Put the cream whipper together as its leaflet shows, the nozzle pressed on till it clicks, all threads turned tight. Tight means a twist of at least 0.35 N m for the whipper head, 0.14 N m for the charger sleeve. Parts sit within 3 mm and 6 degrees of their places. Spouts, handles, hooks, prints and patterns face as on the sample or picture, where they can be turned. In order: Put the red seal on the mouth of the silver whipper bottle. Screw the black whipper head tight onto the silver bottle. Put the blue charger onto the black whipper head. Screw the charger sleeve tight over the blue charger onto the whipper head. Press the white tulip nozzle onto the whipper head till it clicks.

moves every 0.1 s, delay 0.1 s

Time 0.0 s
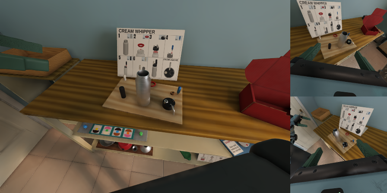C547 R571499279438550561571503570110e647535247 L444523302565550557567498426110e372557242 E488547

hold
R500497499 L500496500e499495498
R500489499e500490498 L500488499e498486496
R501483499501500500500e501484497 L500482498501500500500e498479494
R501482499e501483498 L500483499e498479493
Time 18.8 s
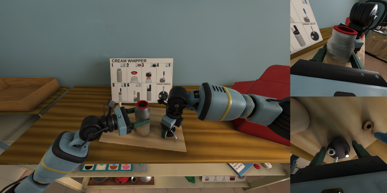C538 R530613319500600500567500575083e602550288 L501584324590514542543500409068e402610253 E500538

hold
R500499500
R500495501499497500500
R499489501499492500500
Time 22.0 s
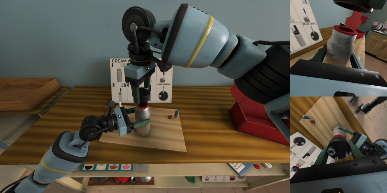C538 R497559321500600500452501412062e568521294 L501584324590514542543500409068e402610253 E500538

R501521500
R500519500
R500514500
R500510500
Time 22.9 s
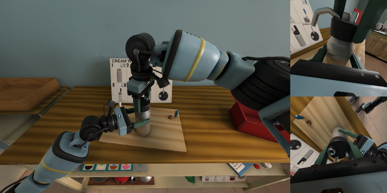C538 R497571321500600500452500412062e570528295 L501584324590514542543500410068e402610253 E500538

R500501501500504500500
R500501500500512500500
R500502500500522500500
R500502500500531500500
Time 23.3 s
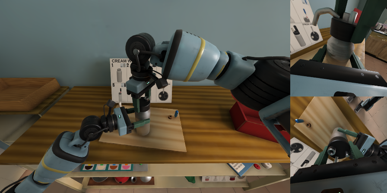C538 R497571321500600500441500419062e570528295 L501584324590514542543500409068e402610253 E500538

R500502500500537500500
R500502500500539500500
R500502500500539499500
R500501501501539499500
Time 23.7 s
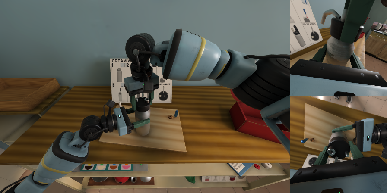C538 R497571321500600500408500462062e570527295 L501584324590514542543500409068e402610253 E500538

R500502501501539499500 L500500500500500500500
R501502500501539500500
R501502500501539500500
R500501500500540499500
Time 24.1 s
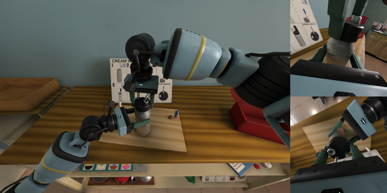C538 R498571321500600501402500520062e570526295 L501584324590514542542500409068e402610253 E500538

R500501500500540499500
R500501500501539499500
R500502500501539499500
R500501500501538499500
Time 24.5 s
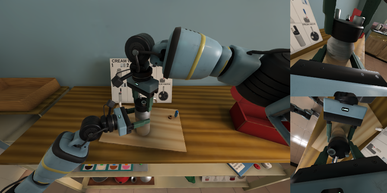C538 R497571321501600501430500572062e570524294 L501584324590514542542500409068e401610253 E500538

R500501500501538499500 L500500500
R500501500501539499500
R500501500501539498500
R500501500501539498500
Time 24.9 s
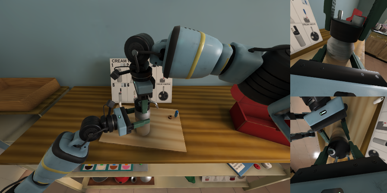C538 R497571320501600501482500598062e570522294 L501584324590513542542500409068e401610253 E500538

R500501500501539499500
R500501499500538499500
R500500499500538499500
R500500499500539498500
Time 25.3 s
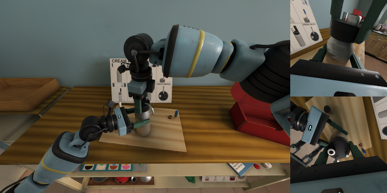C538 R497571320502600500539499592062e570520293 L501584323590513542542500409068e401610253 E500538

R500500499500539498500
R500501499500538499500
R500501500500538499500
R500501500501539499500
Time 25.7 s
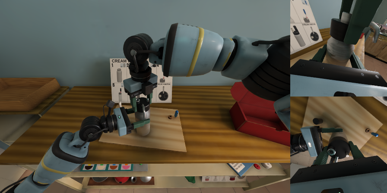C538 R497571320502600500584498554062e569518293 L501584323590513542542499409068e401610253 E500538

R500501500501539499500
R500501500500538499500
R500501500500539499500
R499501499500539499500
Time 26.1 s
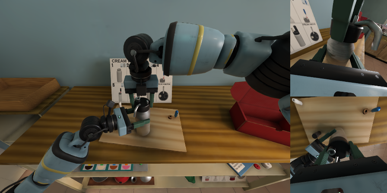C538 R497571320502600500600498498062e569516292 L501584323590513542542499409068e401610253 E500538

R499501499500538499500
R499501499500538500500
R500501500500539500500
R500501500500539500500
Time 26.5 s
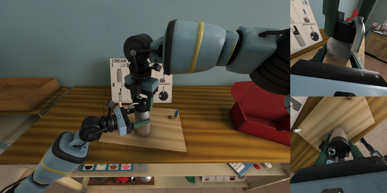C538 R497571320502600500582498443062e569513291 L501584323590513542542500409068e401610253 E500538

R499501500500538500500
R499501500500538500500
R499502500499539500500
R499502500499539500500
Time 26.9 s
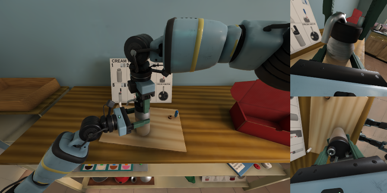C538 R497571320501600499536499407062e568510289 L501584323590514542542500409068e401610253 E500538

R499502500500538500500
R499502499500532500500
R499502500500517501500
hold
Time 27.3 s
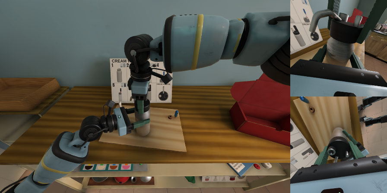C538 R498572320501600500486500401062e567507288 L501584323590514542542500409068e401610253 E500538

R499502500
R499502500499500500500
hold
hold
R500500500500500500517
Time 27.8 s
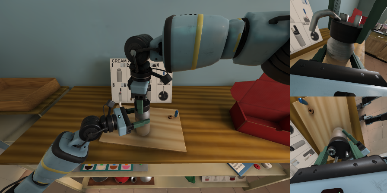C538 R498572320501600499484500401062e567507288 L501584323590514542542500409068e401610253 E500538

hold
hold
hold
hold
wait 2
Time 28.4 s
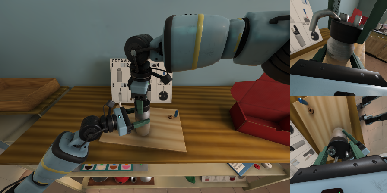C538 R498572320501600499484500401072e567507288 L501584323590514542543500409068e401610253 E500538

hold
R500499500500498500500
R500495500500495500500
R500489500500489501500
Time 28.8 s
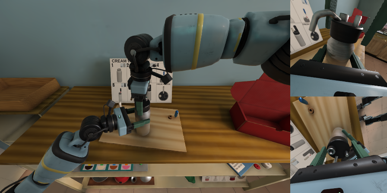C538 R497571320501600499486499401079e567507288 L501584323590514542542500409068e401610253 E500538

R500484500500481501500
R500482499500471500500
R500482500500459500500
R500486500500450501500
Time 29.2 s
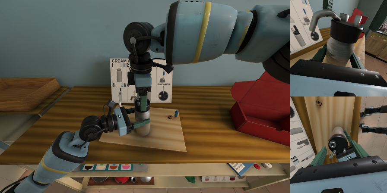C538 R497564320500600499523499403079e568506287 L501584324590514542543500409068e402610253 E500538

R500493500501446501500
R500499500501445500500
R500501500501444500500
R500500500501443501500e502508504
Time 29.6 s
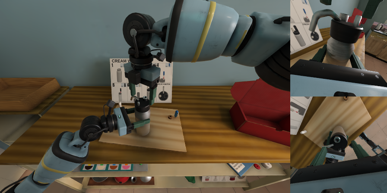C538 R497561320500600499587500450079e569510289 L501584324590514542543500409068e401610253 E500538

R500500500500444500500
R500500500501444500500
R500501499501444500500
R500500500500444500500
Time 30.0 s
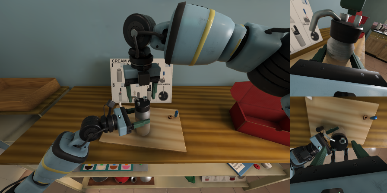C538 R497561320500600500594500534079e569515291 L501584324590514542543500409068e402610253 E500538

R500501500500444500500
R500501500500444501500
R500500500501444501500e500505502
R500500500501444500500
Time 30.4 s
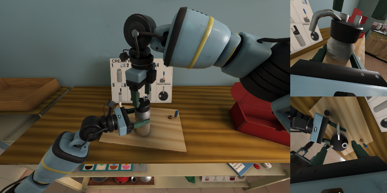C538 R497561320499600499536501593079e569519293 L501584324590514542542500409068e402610253 E500538

R500500500501443500500
R500500500500444500500
R500500500500444500500
R500501500501444500500
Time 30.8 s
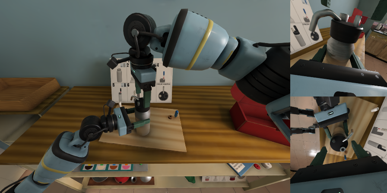C538 R497561320500600499453500588079e569522294 L501584323590514542542500409068e402610253 E500538

R500500500501444500500e500504501
R500500500500444500500
R500500500500444500500
R500501500500443500500
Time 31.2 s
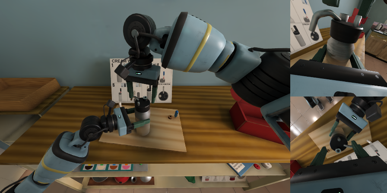C538 R497561320500600499402500522079e569525295 L501584324590514542543500409068e401610253 E500538

R500500500500444500500
R500504500500444501500
R500514500501443501500e503508502
R500522500501448500500e503509502
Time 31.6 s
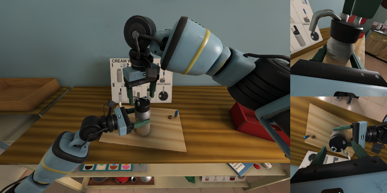C538 R497563320499600499420499440079e568528295 L501584324590514542542500409068e402610253 E500538

R500524500500460500500e504505501
R500520500500475500500e505503500
R500510500500489500500
R500503500500497500500
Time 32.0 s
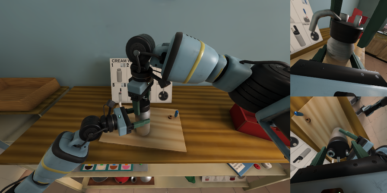C538 R497572320500600499460499408079e570531296 L501584323590514542542500409068e401610253 E500538

hold
hold
R500500499500500500477
hold
R500500500
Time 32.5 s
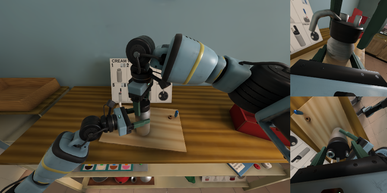C538 R497572320500600499461499408071e570531296 L501584324590514542543500409068e402610253 E500538

hold
hold
hold
R499500499500502500500
R499500499500505500500
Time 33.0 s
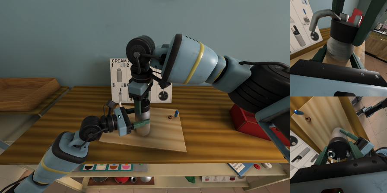C538 R497572320500600500461500408062e570531296 L501584323590514542542500409068e401610253 E500538

R500500500500512500500
R500500500500522500500
R500500500500533500500
R500500499499545500500
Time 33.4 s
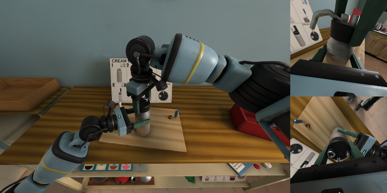C538 R497572320500600500439500421062e570531296 L501584323590514542542500409068e401610253 E500538

R500500499499553500500
R499500499499557500500
R499500499499552500500
R499500499499536500500
